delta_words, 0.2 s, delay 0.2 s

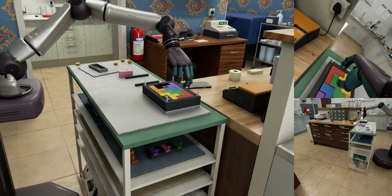R 145 327 920, 4 100 0, 43 -1 -90, 36, tips 15 21 124, 24 72 126, 6 72 126, -10 41 65, -21 39 60. Base. Camera 1294, 1 40 92, 100 -2 0

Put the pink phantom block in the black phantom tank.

R left 71 up 8 away 97 cw 2 tipleft 1 open 1t500499500i500500500m500500500r500500500l500500500 B500500500
